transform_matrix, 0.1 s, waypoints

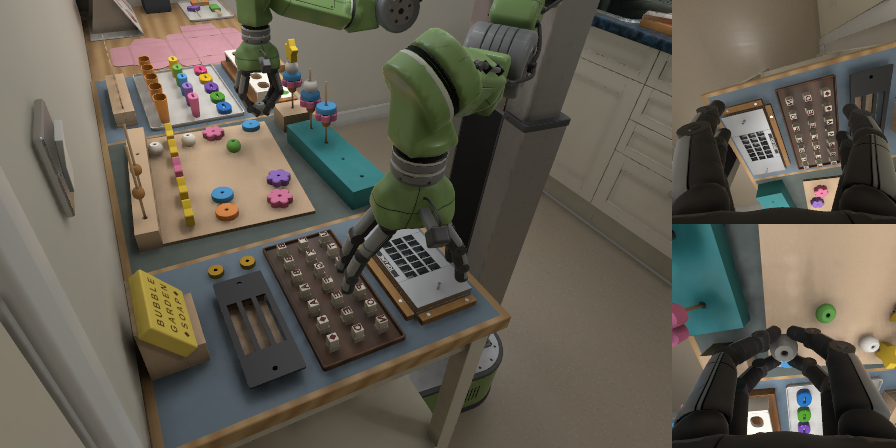R 400 -199 96, 4 1 -100, 100 5 4, 5, tips 19 -10 146, 18 11 146, -18 11 145, -18 -11 146. L 347 424 148, 0 0 -100, 98 -18 0, 126, tips 18 74 147, 18 -74 147, -18 -74 147, -18 74 147. Base. Camera 581 799 576, -27 -72 -64, -94 34 2
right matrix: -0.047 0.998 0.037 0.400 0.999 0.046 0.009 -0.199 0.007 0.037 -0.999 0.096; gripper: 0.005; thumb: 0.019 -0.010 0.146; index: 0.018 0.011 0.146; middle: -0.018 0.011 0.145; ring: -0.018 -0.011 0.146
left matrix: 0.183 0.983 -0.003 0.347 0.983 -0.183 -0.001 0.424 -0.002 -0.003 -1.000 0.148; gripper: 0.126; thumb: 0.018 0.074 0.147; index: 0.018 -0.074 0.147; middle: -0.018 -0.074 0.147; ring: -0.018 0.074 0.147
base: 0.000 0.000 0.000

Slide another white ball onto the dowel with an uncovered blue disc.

right matrix: -0.029 0.999 0.022 0.370 1.000 0.029 0.012 -0.155 0.011 0.022 -1.000 0.154; gripper: 0.000; thumb: 0.018 -0.001 0.142; index: 0.018 -0.002 0.140; middle: -0.018 -0.001 0.141; ring: -0.018 0.003 0.140
left matrix: 0.183 0.983 -0.002 0.346 0.983 -0.183 -0.002 0.424 -0.002 -0.002 -1.000 0.148
